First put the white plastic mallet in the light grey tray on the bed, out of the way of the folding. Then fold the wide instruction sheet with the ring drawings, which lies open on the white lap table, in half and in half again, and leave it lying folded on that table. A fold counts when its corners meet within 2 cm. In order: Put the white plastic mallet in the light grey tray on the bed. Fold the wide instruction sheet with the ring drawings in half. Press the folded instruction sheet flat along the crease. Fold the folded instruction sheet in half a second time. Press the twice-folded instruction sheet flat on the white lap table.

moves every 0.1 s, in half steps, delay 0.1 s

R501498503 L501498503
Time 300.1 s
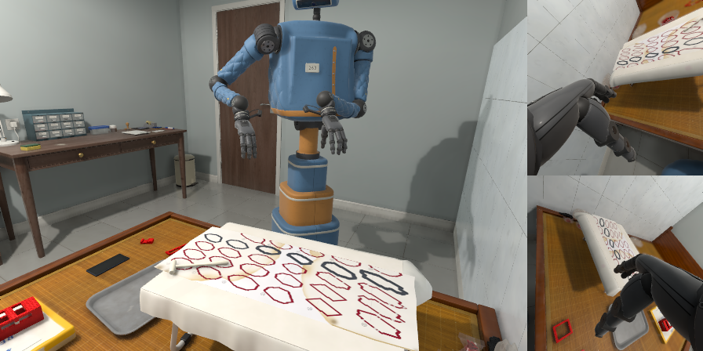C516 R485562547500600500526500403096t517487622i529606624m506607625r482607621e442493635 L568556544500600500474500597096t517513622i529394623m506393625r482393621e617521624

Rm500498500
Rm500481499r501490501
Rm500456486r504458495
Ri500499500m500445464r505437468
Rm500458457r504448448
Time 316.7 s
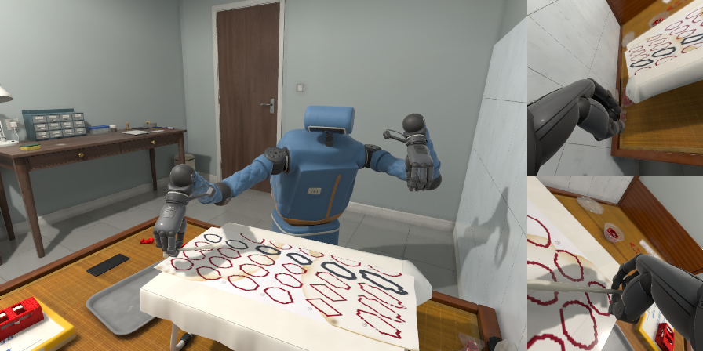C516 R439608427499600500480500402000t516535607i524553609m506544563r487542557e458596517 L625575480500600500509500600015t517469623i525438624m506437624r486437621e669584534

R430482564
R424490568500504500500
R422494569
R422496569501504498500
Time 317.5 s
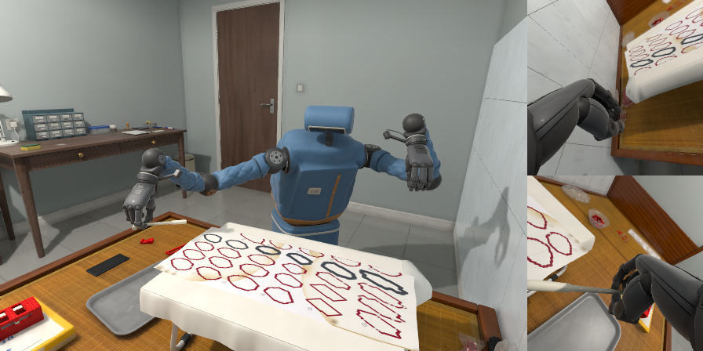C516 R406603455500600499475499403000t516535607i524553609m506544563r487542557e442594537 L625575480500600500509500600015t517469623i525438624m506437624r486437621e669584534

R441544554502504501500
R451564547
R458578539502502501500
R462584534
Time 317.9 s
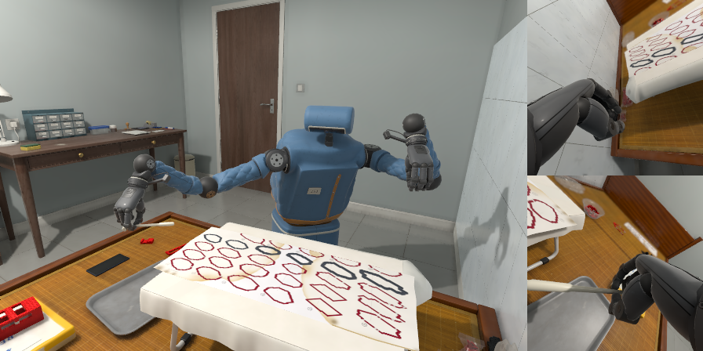C516 R392616468500600499472499404000t516535607i524553609m506544563r487542557e442603544 L625575480500600500509500600015t517469623i525438624m506437624r486437621e669584534

R472588527499502502500
R483594519
R491598511502502501500
R498598506
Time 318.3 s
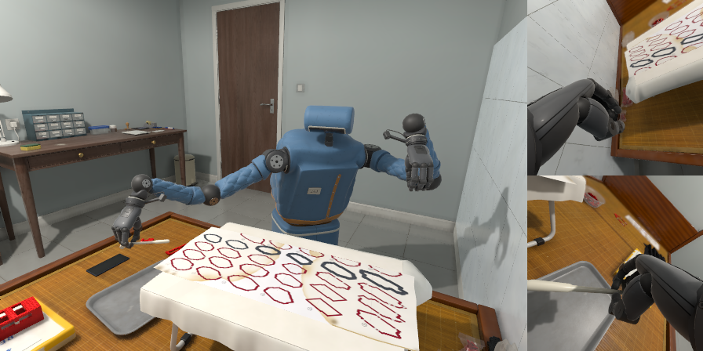C516 R386634473500600499471499404000t516535607i524553609m506544563r487542557e444610546 L625575480500600500509500600015t517469623i525438624m506437624r486437621e669584534

R501598503
R502598501
R502594501
R502586501
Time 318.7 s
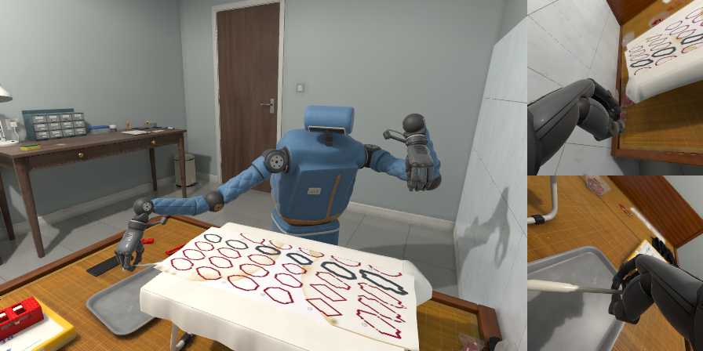C516 R385660474500600500471500404000t516535607i524553609m506544563r487542557e448618547 L625575480500600500509500600015t517469623i525438624m506437624r486437621e669584534

R504574502
R503560503
R501544503
R502530501
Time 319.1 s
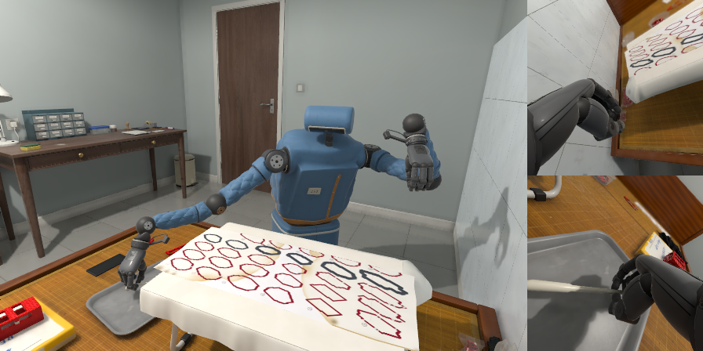C516 R386675474500600500471500404000t516535607i524553609m506544563r487542557e450619545 L625575480500600500509500600015t517469623i525438624m506437624r486437621e669584534

R501514503
hold
hold
hold
hold
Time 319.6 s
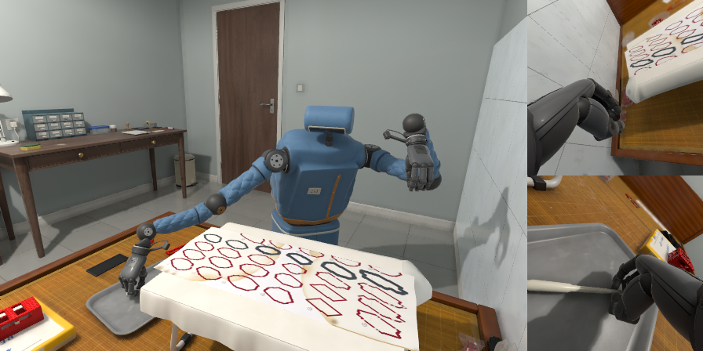C516 R386680474500600500471500404000t516535607i524553609m506544563r487542557e450619543 L625575480500600500509500600015t517469623i525438624m506437624r486437621e669584534

R502494501
hold
R502494501
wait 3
R501498503
R501504503
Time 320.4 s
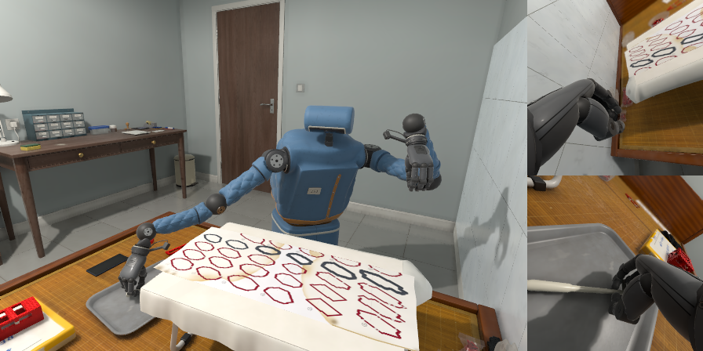C516 R386680473500600500471500404000t516535607i524553609m506544563r487542557e450618543 L625575480500600500509500600015t517469623i525438624m506437624r486437621e669584534

R502506501
R504506502
R503506503
R503508503
